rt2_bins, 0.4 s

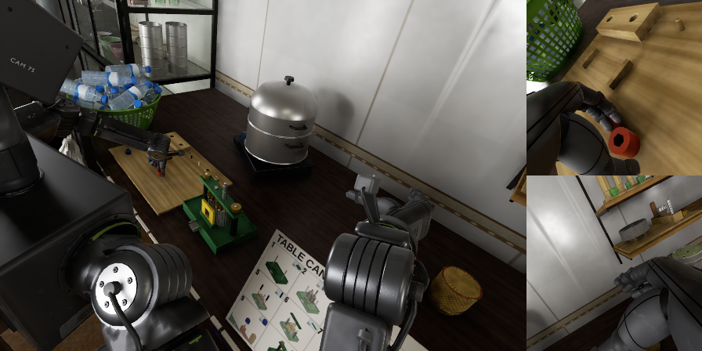R 341 -441 496, 81 48 -33, 53 -84 10, 81, tips 13 -10 103, 18 89 104, 3 90 105, -11 90 102, -24 88 86. L 591 324 34, 0 0 -100, -56 -83 0, 41, tips 13 -12 104, 20 -66 105, 5 -66 105, -8 -34 55, -18 -33 50. Base. Camera -58 -408 752, 74 32 -59, 49 -86 14

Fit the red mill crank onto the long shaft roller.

0 128 128 128 128 128 128 0 128 128 128 128 128 128 128 128 128 128 128 128 128 128 128 128 129 128 128 128 128 136 127 126 128 128 130 128 128 130 128 128 128 128 128 128 128 128 128 128
